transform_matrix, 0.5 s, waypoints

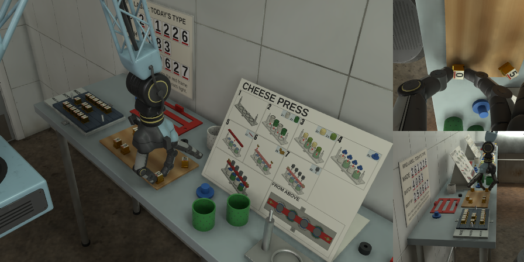R 486 -75 39, 4 0 -100, 100 -7 4, 16, tips 0 -21 176, 30 123 158, 0 19 179, -30 125 157. Camera -25 -728 735, 59 58 -56, 71 -71 1
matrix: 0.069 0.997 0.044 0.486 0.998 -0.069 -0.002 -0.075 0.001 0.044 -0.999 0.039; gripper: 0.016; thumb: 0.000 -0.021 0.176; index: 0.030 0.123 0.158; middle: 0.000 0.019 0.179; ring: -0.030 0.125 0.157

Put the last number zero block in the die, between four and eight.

matrix: 0.069 0.997 0.044 0.488 0.998 -0.069 -0.002 -0.065 0.001 0.044 -0.999 0.069; gripper: 0.000; thumb: 0.000 0.002 0.166; index: 0.030 0.110 0.168; middle: 0.000 -0.015 0.162; ring: -0.030 0.111 0.168
